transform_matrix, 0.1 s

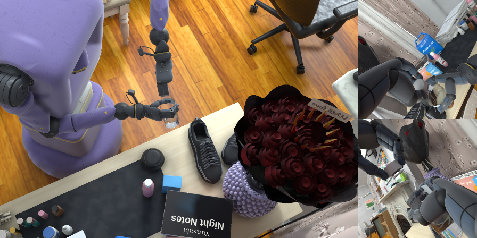R 566 -6 900, 64 76 -9, 73 -57 38, 34, tips 17 19 105, 26 69 106, 7 69 106. L 530 -6 992, 30 -23 -93, -36 87 -33, 22, tips 17 -18 105, 26 -56 107, 7 -56 107. Camera 701 -665 2337, -6 39 -92, 95 32 8
right matrix: -0.234 0.732 0.639 0.566 0.310 -0.567 0.763 -0.006 0.921 0.377 -0.094 0.900; gripper: 0.034; thumb: 0.017 0.019 0.105; index: 0.026 0.069 0.106; middle: 0.007 0.069 0.106
left matrix: -0.886 -0.357 0.295 0.530 -0.428 0.874 -0.229 -0.006 -0.177 -0.329 -0.928 0.992; gripper: 0.022; thumb: 0.017 -0.018 0.105; index: 0.026 -0.056 0.107; middle: 0.007 -0.056 0.107

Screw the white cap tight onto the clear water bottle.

right matrix: -0.237 0.731 0.640 0.566 0.315 -0.565 0.763 -0.006 0.919 0.383 -0.097 0.900; gripper: 0.020; thumb: 0.017 0.042 0.098; index: 0.026 0.050 0.101; middle: 0.007 0.060 0.104
left matrix: -0.950 -0.097 0.296 0.530 -0.170 0.958 -0.229 -0.007 -0.262 -0.268 -0.927 0.991; gripper: 0.008; thumb: 0.019 -0.048 0.095; index: 0.026 -0.036 0.097; middle: 0.007 -0.045 0.102
